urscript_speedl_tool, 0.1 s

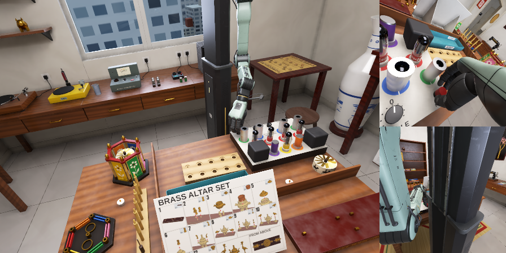R 217 724 990, 0 100 0, -61 0 -79, 26, tips 20 34 149, 31 78 150, 8 79 150, -13 48 80. Base. Camera 818, -6 56 82, 99 10 0

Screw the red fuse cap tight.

speedl(in_tool([0.001, -0.001, -0.005, 0.01, 0.00, 0.13]), a=5)
rq_move(205)
set_thumb([0.001, 0.028, 0.000])
set_index([0.003, -0.029, 0.000])
set_middle([0.000, -0.032, 0.000])
set_ring([0.000, 0.000, 0.000])
set_base([0.000, 0.000, 0.00])
